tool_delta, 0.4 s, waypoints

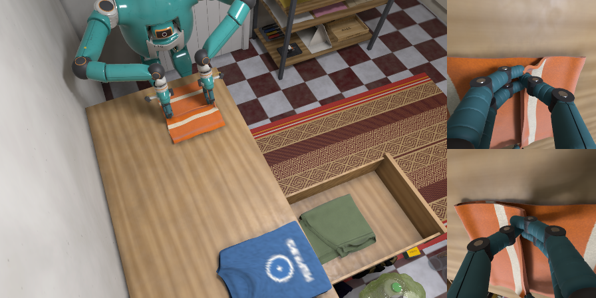R -285 1261 927, 10 96 -25, -34 27 90, 0, tips 0 -5 144, 12 -7 142, -12 7 148. L -92 1263 1008, 10 96 -24, 35 -26 -90, 0, tips 0 5 145, 12 -4 146, -12 -1 146. Base. Camera 2103, -2 86 50, 100 2 0

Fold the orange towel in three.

R500507509500500500500t500524485i500490493m500476488 L501493509500500500500t500475484i500519489m500520489
